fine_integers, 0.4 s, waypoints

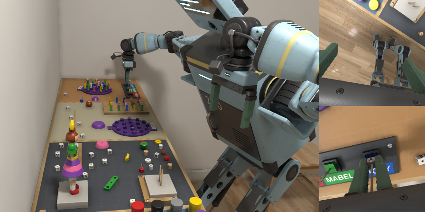R 101 -840 40, 0 0 -100, -30 -95 0, 13. L 321 244 280, 0 0 -100, 0 -100 0, 110. Base. Camera 876 809 576, -49 -80 -35, -86 50 8
10107,-83976,3998,-31040,4750,-3,1291,32075,24406,28031,31400,18,2,11000,0,0,0

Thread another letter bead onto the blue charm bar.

10106,-83976,3598,-31036,4786,18,2791,32097,24440,28022,31409,20,14,11000,-50,-44,-10
